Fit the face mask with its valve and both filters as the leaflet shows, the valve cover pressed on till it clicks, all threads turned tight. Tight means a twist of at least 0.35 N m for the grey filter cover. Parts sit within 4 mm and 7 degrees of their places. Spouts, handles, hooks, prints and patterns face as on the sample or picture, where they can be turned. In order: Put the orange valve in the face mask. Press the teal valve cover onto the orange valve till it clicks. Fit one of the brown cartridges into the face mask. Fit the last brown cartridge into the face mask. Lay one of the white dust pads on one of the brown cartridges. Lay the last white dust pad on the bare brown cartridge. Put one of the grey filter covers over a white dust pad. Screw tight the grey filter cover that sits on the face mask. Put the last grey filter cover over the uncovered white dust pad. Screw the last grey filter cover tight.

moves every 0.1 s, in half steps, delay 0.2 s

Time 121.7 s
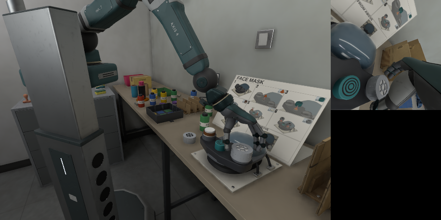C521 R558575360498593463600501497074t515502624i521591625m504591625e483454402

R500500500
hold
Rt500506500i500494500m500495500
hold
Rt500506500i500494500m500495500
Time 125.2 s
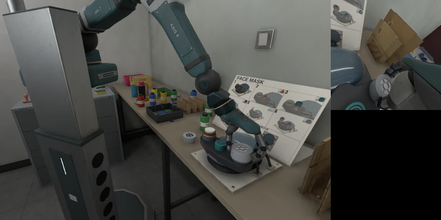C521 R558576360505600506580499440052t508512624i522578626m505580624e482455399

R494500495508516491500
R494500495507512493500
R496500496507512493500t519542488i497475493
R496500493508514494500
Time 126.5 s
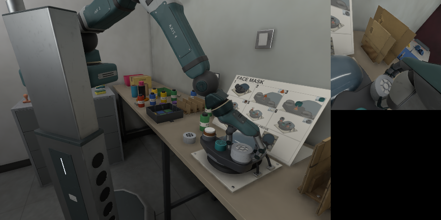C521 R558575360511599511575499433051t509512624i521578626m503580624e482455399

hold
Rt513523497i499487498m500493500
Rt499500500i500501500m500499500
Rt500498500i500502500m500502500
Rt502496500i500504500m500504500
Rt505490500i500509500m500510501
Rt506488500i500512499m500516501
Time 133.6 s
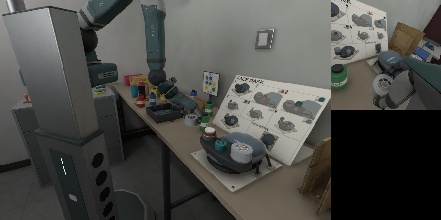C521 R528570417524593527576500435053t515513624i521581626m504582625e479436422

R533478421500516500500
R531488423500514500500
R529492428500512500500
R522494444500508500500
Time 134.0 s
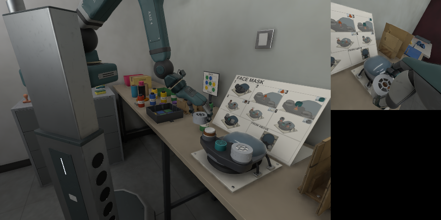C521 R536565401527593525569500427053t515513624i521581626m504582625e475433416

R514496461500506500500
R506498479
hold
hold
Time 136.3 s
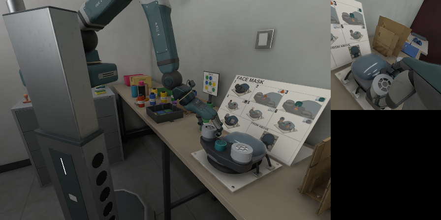C521 R541574393528593524565500424054t516513624i521581625m504582625e480442410

R499494499t500496500i500505500m500505500
R499480501t499490500i500510500m500509500
R499468507500498500500t499492500i500508500m500507500
R499468527500494500500i500504500m500504500
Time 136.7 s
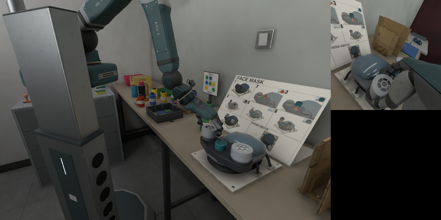C521 R541573393527593524565500424062t516509625i522585626m504586625e479441411

R500476544500490500500t500499500
R497494530
R492508506500498500500
R481510488500504500500
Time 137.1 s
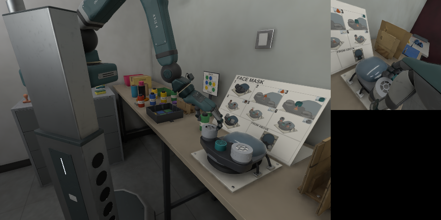C521 R540567399526593524569500427075t515502625i522592626m504591625e477436415

R470510483500506500500
R462508491501506501500
R459508503
R464508515m498499501
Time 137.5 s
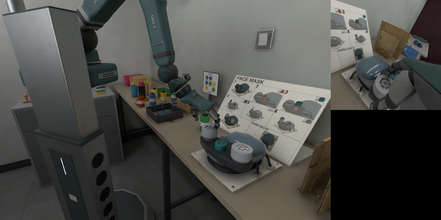C521 R536568396528593523567498426075t515502625i522592626m506592625e476436413

R468508525501498501500m497498501
R477508536503496503500
R489508541503494503500m497496501
R504508542503492503500m498495501
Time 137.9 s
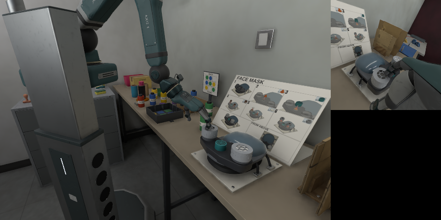C521 R529568399528593523567498426076t515502625i522592626m505594625e476435414

R520510540502490504500
R532510533502492504500m499496501
R539510523503494503500
R541510509m500500501
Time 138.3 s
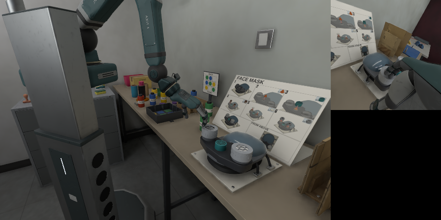C521 R530568406526593524572498430074t515502625i522591626m503590625e477435417

R539510496503500503500m500502501
R535510483503504503500m500506501
R526508472503506503500m499509502
R509508464503508503500m498511502
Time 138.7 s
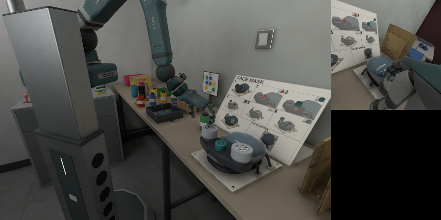C521 R538568406526594525573498432070t515502625i522591626m504583624e479437417

R495508462501510501500m498510502
R479508470501510501500m498508501
R471508478503508503500
R464508491503506503500m497507500
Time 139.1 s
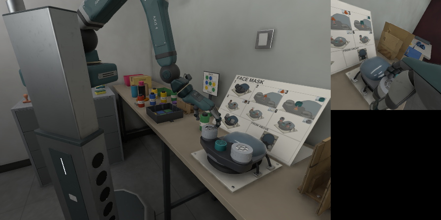C521 R539568398527593523569498428074t515502625i522591626m505590625e478437413

R462508503
R462508514m497503500
R468508525503498503500
R479508535503496503500m497497501
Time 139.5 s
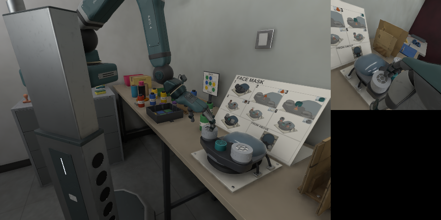C521 R532569397528593523567498425077t515502625i522591626m505597625e476436412

R491508541503494503500m498494501
R509508544503492503500m499492501
R523510543503490503500m500492501
R537510534503492503500m501494501
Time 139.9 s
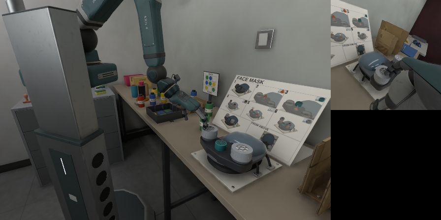C521 R528569403527593523569498428077t515502625i522591626m502597625e477435415

R542510523503494503500
R543510507m501499502
R541510494503500503500m501502502
R532508483503504503500m500505502
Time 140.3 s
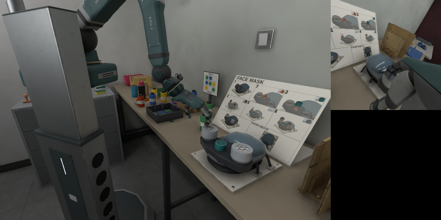C521 R534569407526594525573498432072t515502625i522591626m503587625e479436417

R522508474503506503500m499508502
R507508466501508501500m498509501
R493508463501510501500m498508501
R479508470501510501500m498507501
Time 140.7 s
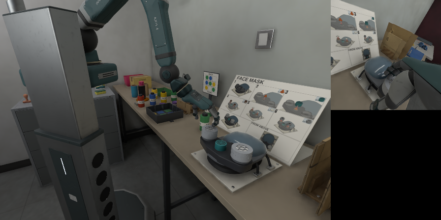C521 R540569402526594524571499430072t515502625i522591626m505587626e479438415

R468508478501508501500m497506501
R464508491503506503500
R462508503503504503500m497505500
R462510517
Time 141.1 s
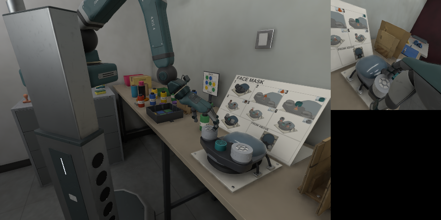C521 R535569396528593523567498426075t515502625i522591626m505592626e477437412

R468508528503498503500m497500500
R480508536503494503500m497495500
R493508543503492503500m498491501
R509508544503492503500m499489501
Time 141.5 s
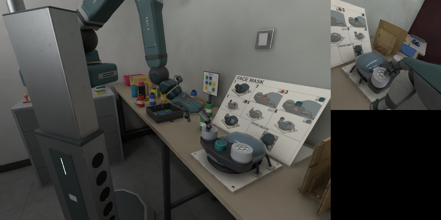C521 R528569400528593523568498426079t515502625i522591626m504602625e477436413

R521508542504492504500m500487501
R534508531504492504500m501487501
R542508523m501489501
R543502510
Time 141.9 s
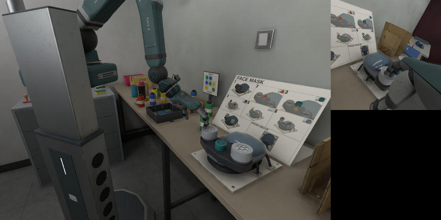C521 R530569406526593524572498430076t515502625i522591626m502595625e478436417

R538496500500498503500m501498501
R527494495494492503500m501502501
R515494492487486505500m501504500
R510496490483480506500m501505500
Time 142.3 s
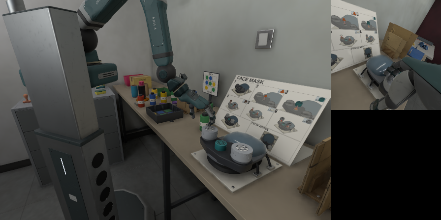C521 R538569406524594525573499432071t515502625i522591626m503585626e478436418

R507500487479476508500
R504500487476474508500m500503500
R504500487476474508500
R504500490476472508500
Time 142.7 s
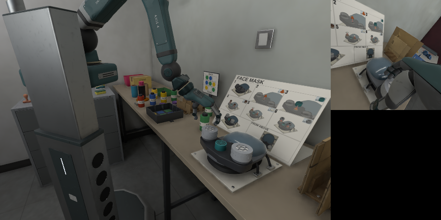C521 R540568403516598514583494445074t515502625i522591626m504590626e478436417

R504502490476472508500
R502502489476474508500
R502502489476474508500
R501502490476472508500
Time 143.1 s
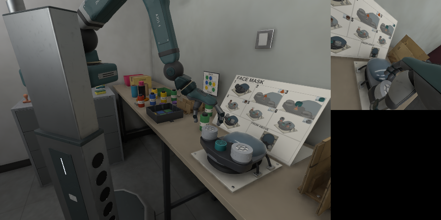C521 R540569400509600499593491465074t515502625i522591626m504591626e478436417

R503502491476472508500
R503502491476472508500
R501502490476474508500
R502502489476474508500
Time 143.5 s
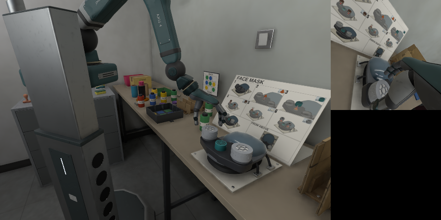C521 R540569397505598483599493487074t515502625i522591626m504591626e479437417

R502504489478474506500
R503512491480478506500
R500522494486484506500
R500528497492492503500
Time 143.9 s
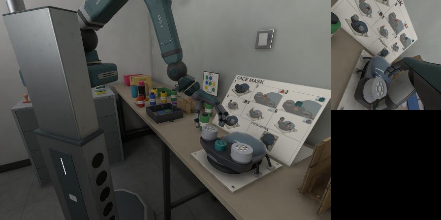C521 R541570394505594467600497507074t515502625i522591626m504591626e480438416

R500528497
R500518500500500500500
hold
hold
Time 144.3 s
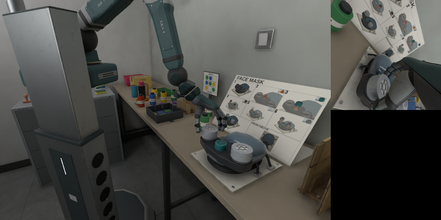C521 R541575393505593462599500513074t515502625i522591626m504591626e482442415

hold
Rt500504500i500496500m500495500
hold
Rt500504500i500496500m500495500
Rt500504500i500496500m500495500
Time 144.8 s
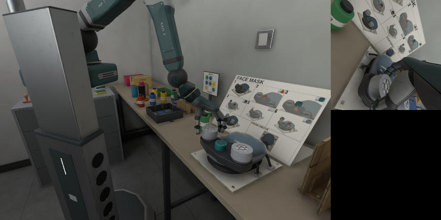C521 R541576393505593463599500513070t515504625i522589626m504589626e482442415

Rt500504500i500496500m500495500
Rt500504500i500496500m500495500
Rt500504500i500496500m500495500
Rt500504500i500496500m500494500
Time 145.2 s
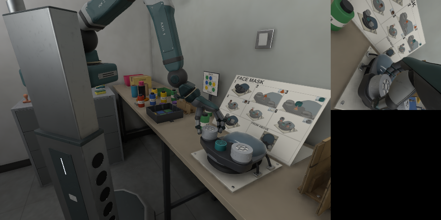C521 R541576393505593463599500513060t515509625i522584626m504583626e482442415

Rt500499500i500495500m500499500
Rt499500500i500499500
Rt500515499i499492499m500495499
Rt502531495i499482497m500489497
Rt503540490i499475495m500485496
hold
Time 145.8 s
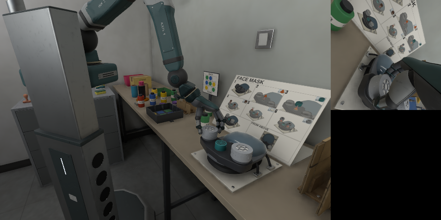C521 R541576393505593463599500513052t515512625i521580625m503579625e482442415

Rt503540489i499473494m501484496
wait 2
R501500499508510500500
R503498497517520499500
R503498497520524499500
R503498494520524499500
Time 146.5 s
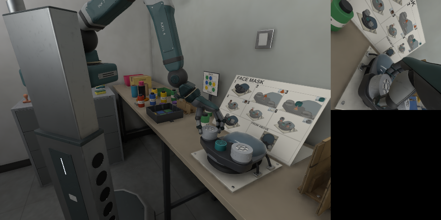C521 R541576393503594467600500508052t514513625i521579625m504579625e482442415

R503498494520526499500t507540489
R501498496521526498500
R500498494520528497500
R500498494520528497500
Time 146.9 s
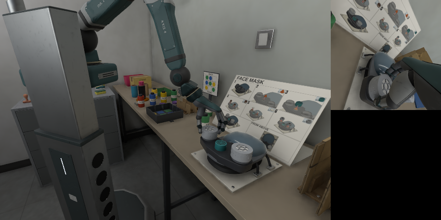C521 R541576393499598481599499490052t512512625i522578626m504578625e482442414

R500498494516522498500t510541489i499475494
R498498496510514498500
R498498496508512497500
R498498496508512497500t513541488
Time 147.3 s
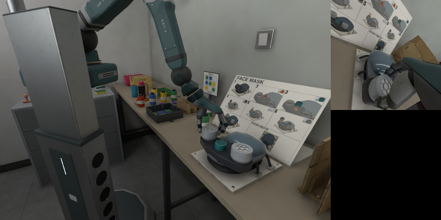C521 R541576393498600493596500473051t510512624i523578626m505578625e481442413

R498498496507512498500
R498498496507512498500
R498498496508512497500t515542488i497476494m499485497
R498498496508514497500
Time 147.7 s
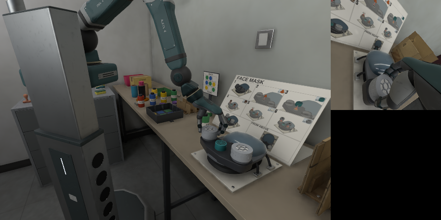C521 R541576393500600497594499467051t510512624i523577626m505578625e481442413

R498498496508514497500
R498498496508512497500t517542488
R498498496508514497500
R497498494508514497500
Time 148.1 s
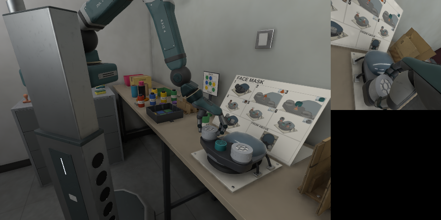C521 R541576393502600502592499460051t509512624i522578626m504578624e481442413

R497498494508514497500t519542488
R500500500500500500500
hold
Rt520543487
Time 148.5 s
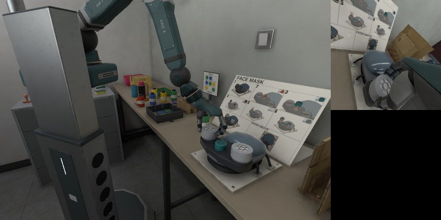C521 R541576393503600505589499455051t509512624i522578626m504578624e481442412

hold
hold
R500500500500500500500
hold
